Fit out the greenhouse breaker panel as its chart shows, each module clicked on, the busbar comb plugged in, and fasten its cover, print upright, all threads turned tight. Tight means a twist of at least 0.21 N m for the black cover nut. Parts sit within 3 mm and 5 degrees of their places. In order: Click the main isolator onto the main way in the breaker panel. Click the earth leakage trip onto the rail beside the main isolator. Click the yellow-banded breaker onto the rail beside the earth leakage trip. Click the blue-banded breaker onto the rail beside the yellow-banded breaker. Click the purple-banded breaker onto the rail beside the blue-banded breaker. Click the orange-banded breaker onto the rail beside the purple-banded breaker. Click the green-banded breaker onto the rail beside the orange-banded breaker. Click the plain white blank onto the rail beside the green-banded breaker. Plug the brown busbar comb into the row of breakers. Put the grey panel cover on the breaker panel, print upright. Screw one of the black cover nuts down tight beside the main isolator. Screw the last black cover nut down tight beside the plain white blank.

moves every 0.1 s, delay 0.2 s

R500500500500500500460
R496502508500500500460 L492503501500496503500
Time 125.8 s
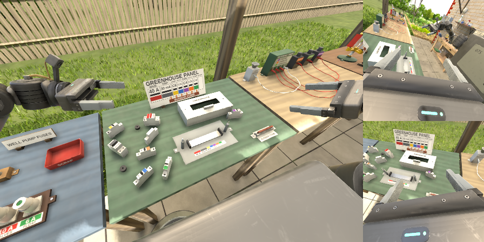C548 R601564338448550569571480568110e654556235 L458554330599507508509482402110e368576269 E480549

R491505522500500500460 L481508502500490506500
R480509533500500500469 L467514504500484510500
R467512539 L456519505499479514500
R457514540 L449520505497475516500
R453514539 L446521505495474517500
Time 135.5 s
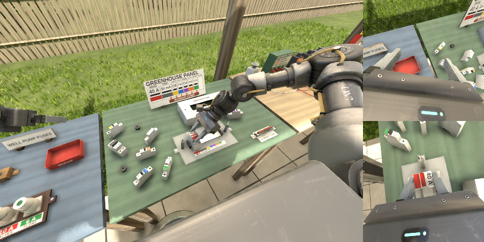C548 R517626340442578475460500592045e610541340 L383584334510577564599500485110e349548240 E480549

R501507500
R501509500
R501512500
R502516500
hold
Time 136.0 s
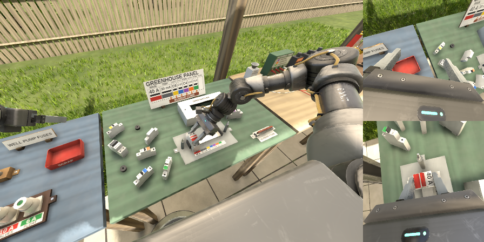C548 R516629341442577475460499592045e609543341 L383584335510576564599500485110e348548241 E480549

R501516500
hold
hold
R501508500
R501501500501500499500
R501499500
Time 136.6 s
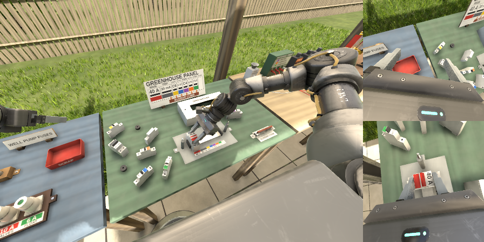C548 R517629341441577475460499592045e610543341 L383584335510576564599500485110e348548241 E480549

R500500500501500499512
hold
hold
R500500500
R501500500500500500500
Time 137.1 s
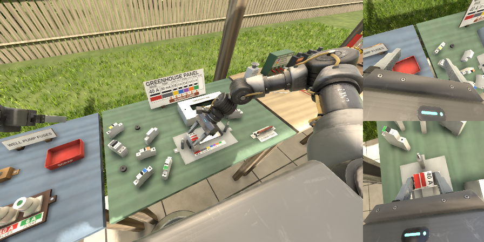C548 R516628340442577476460499592057e610543341 L383584335510577564599500485110e348548241 E480549

hold
hold
hold
hold
hold
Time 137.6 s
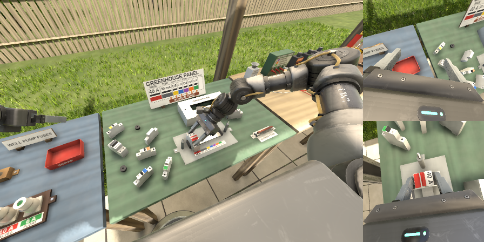C548 R517628340442577476460499592057e610543340 L383584334510577564599500485110e348548240 E480549

hold
R500501500
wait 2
R503488502
R504477503500499500500
R496475501500495500500
R484480499500491500510e480484509
R469485498500486499500e461484518
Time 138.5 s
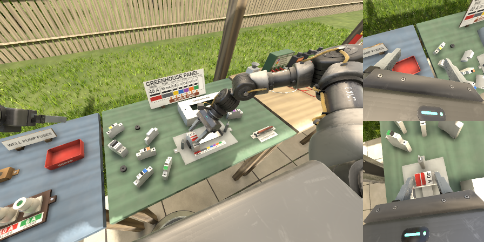C548 R517621341442577474458499591057e611539340 L383584335510577564599500485110e348548241 E480549

R456488496500481499500e445486523
R446492495500479499500e431490523
R442495494500480500500e426493519
R441497493500481500500e424496513
R441497494500483500500e425497507
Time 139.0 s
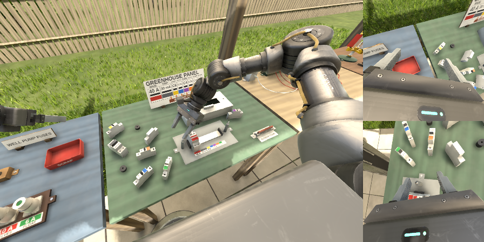C548 R494615339455578457431500572067e581532350 L383583334510577563599500485110e349548240 E480549

R441499494500486500500e425501500
R440500495500489500500
R440502495500492500500
R440503495500495500500
R442504495
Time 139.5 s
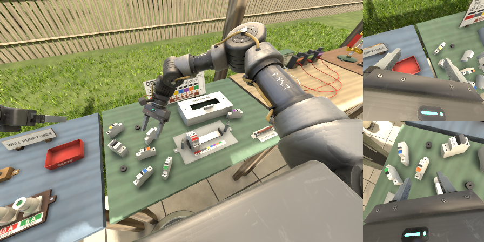C548 R462615336467578446415501553067e542533350 L383584334510577564599500485110e349548241 E480549

R445504495
R452505496
R459506497501501501500
R469507497
R479507498
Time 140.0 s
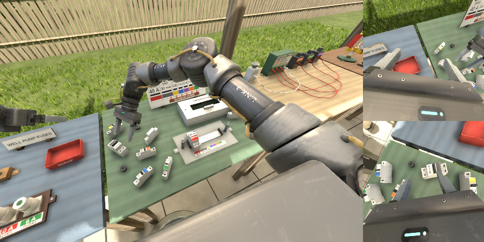C548 R434617334468578446414501551067e514539340 L383584334510577564599500485110e349548241 E480549

R489504499
hold
hold
hold
hold
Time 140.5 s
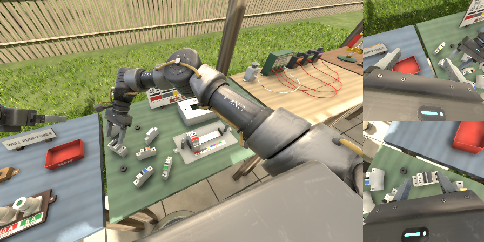C548 R428619333468578446414500552067e508542336 L383584334510577564599500485110e348548241 E480549

R500500500
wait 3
R498511497499500500490
R496522494
R496527493
R496522494
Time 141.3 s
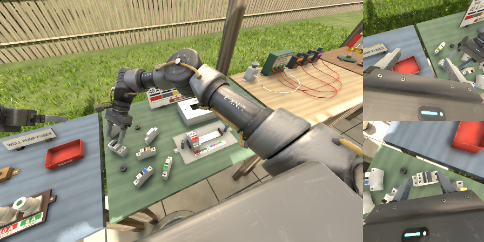C548 R428622332468578446414500552067e506546335 L383584334510577564599500485110e348548241 E480549

R498513496
hold
hold
R501501500500500500460
R501500500500500500460
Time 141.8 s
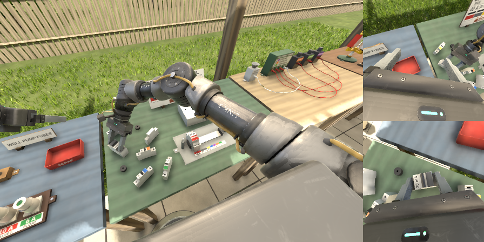C548 R426630330467577446414500552057e505550334 L383584335510577564599500485110e348548241 E480549

R501500500500500500460
R500500500500500500490
R500500500500500500490
R500500500500500500490
hold
hold
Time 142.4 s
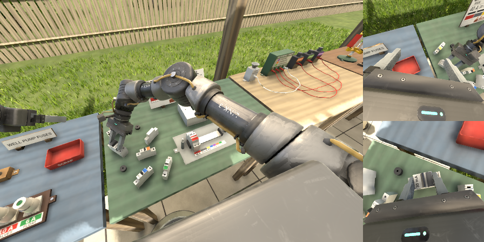C548 R426630330467577446414500552045e505550334 L383584334510577564599500485110e348548241 E480549

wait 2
R502486500500502500500
R504471501500505499500
R512461504500515500500
R521459505500524500500
R527462508500530501500
R529469508500533501500
R529476508499534500500
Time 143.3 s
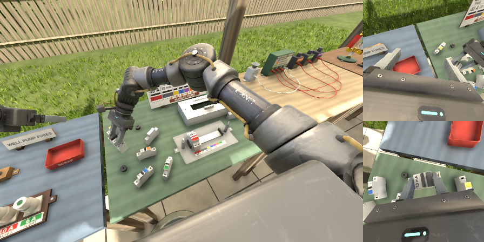C548 R432614332455578457431500572045e528539347 L384584334510577564599500485110e349548241 E480549

R528480508499533500500
R529484508500533500500
R530485508500534500500
R532487508500534500500
R532488509500533500500
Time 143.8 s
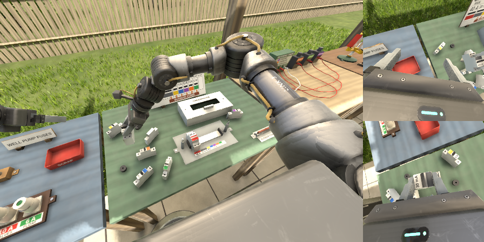C548 R448603336438578492486500599045e553535352 L383584334510577564599500485110e349548240 E480549

R532489509500533500500e504475496
R532491509499534499500e493468493
R532493508499534499500e482465490
R533494508500534499500e471461485
R534494507501534499500e462459480
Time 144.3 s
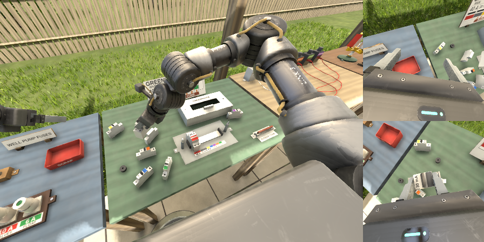C548 R465597341444577529546501589045e554522350 L383584334510577564599500485110e348548240 E480549

R535495507500534499500e457450470
R535496507500535499500e453445461
R537496508500536499500e453450456
R537497507501535498500e459464460
R538499506500535498500e467478469
